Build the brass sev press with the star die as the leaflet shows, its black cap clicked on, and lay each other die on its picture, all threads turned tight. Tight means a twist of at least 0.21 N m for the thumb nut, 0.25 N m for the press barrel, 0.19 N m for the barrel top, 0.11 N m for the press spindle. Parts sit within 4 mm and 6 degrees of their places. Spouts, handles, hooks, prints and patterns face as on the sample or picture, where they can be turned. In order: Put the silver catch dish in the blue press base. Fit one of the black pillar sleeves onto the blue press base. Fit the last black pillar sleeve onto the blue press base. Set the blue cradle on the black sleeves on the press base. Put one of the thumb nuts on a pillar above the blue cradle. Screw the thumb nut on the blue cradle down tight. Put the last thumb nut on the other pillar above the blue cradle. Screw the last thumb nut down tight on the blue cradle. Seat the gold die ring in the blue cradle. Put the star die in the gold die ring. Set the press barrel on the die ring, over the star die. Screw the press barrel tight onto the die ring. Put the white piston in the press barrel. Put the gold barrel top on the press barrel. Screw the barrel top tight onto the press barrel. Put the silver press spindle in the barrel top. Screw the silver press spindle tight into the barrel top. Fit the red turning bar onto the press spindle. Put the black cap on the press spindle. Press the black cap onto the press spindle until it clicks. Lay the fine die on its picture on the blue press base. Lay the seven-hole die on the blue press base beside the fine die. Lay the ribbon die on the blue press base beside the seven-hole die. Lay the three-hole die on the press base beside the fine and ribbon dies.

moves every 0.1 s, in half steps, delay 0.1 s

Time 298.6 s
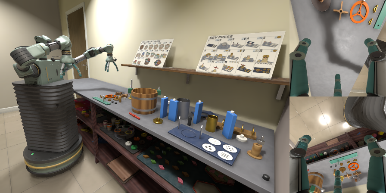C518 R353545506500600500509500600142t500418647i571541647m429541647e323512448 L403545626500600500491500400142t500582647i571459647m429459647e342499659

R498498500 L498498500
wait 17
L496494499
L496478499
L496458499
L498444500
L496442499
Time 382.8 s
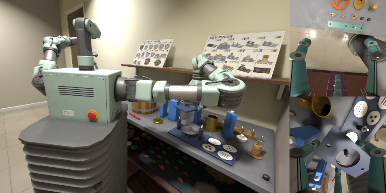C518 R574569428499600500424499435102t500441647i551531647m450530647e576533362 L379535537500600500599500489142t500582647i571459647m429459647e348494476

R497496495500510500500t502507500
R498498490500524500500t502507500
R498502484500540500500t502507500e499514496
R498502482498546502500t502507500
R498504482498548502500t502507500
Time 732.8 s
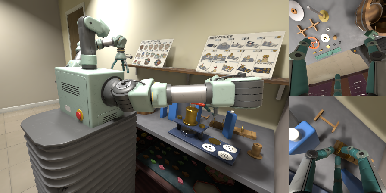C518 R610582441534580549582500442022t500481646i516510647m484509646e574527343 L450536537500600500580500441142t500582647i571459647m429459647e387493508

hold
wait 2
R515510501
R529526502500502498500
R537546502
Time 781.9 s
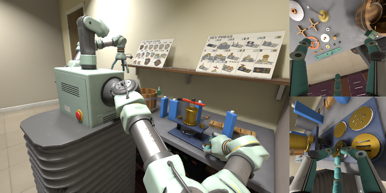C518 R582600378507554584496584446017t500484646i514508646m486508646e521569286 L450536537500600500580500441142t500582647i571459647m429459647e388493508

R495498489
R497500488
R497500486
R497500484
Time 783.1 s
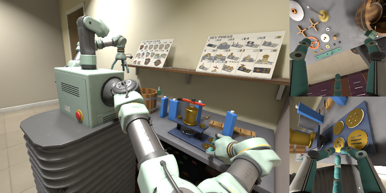C518 R581596370507554584495584446017t500484646i514508646m486508646e517567284 L450536537500600500580500441142t500582647i571459647m429459647e388493508

hold
R498486498
hold
hold
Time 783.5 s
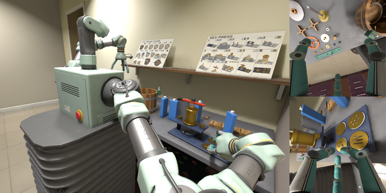C518 R581592369507555584496584446017t500484646i514508646m486508646e517565283 L450536537500600500580500441142t500582647i571459647m429459647e388493508

hold
R492476490t500491500i508504500m492505500e491498496
R485450481t500486500i512507500m488507500e486492493
R477420470
R472404467t500493500
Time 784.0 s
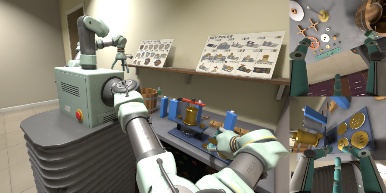C518 R580588367507554584495584446035t500474646i522513646m478513646e516564283 L450536537500600500580500441142t500582647i571459647m429459647e388493508

R469398464
R472402465
R477418470e488474490
R481436478502500500500e490484494
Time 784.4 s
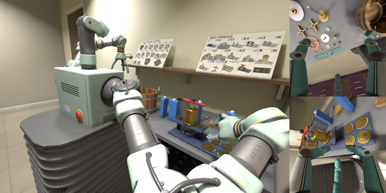C518 R576573362507555583495584445044t500470646i526515647m474515646e512558280 L450536537500600500580500441142t500582647i571459647m429459647e388493508

R489462486e498494498
R492480493
hold
hold
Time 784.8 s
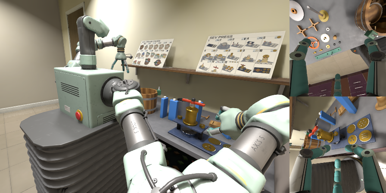C518 R573565359507554584495584446044t500470646i526515647m474515646e510556279 L450536537500600500580500441142t500582647i571459647m429459647e388493508

hold
hold
hold
hold
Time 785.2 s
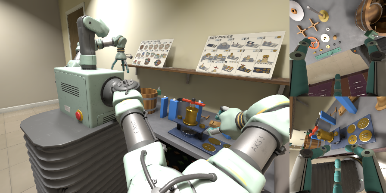C518 R573565359507554584496584446044t500470646i526515647m474515646e510556279 L450536537500600500580500441142t500582647i571459647m429459647e388493508

hold
hold
hold
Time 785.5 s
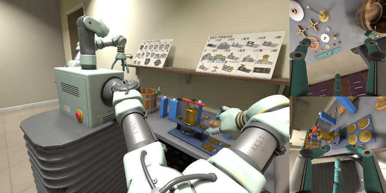C518 R573565359507554584496584446044t500470646i526515647m474515646e510556279 L450536537500600500580500441142t500582647i571459647m429459647e388493508

hold
hold
hold
hold
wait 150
done
